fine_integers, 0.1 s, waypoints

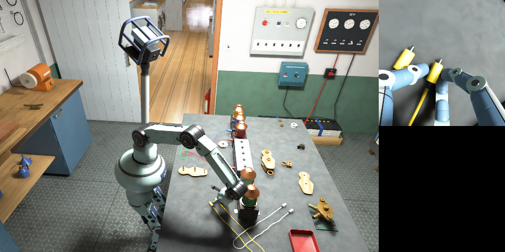R 451 -225 16, -30 44 -85, 77 63 6, 13, tips 0 -29 146, 7 3 148, -5 3 147. Base. Camera 352 -1206 1196, -7 82 -57, 100 9 1
45084,-22493,1611,-11023,-23916,-3995,1295,0,-2936,14596,745,312,14768,-519,296,14679,0,0,0

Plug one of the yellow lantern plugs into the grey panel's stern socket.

45264,-22336,318,-10975,-23990,-4160,1589,0,-950,13789,-1955,-1142,12589,1890,-1100,12660,5,-5,1
